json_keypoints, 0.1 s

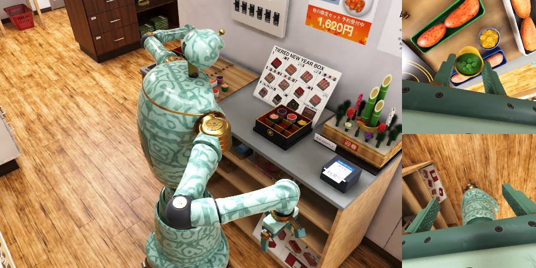R 165 -548 159, 1 0 -100, -94 -34 -1, 110. L 282 696 120, 1 0 -100, -36 -93 0, 46. Base. Camera -238 -1050 1112, 24 73 -65, 94 -34 -4
{"right": {"points": [163.2, -547.6, 278.7, 225.7, -525.6, 159.4, 103.4, -569.5, 158.0]}, "left": {"points": [281.6, 695.7, 240.2, 270.4, 664.9, 120.1, 294.1, 726.7, 120.3]}, "base": [0.0, 0.0, 0.000]}

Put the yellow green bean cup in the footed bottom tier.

{"right": {"points": [163.3, -547.7, 278.7, 225.8, -525.5, 159.4, 103.5, -569.5, 158.0]}, "left": {"points": [302.9, 650.0, 251.7, 292.0, 620.8, 131.8, 314.2, 678.2, 131.6]}, "base": [-0.1, -0.3, 0.000]}
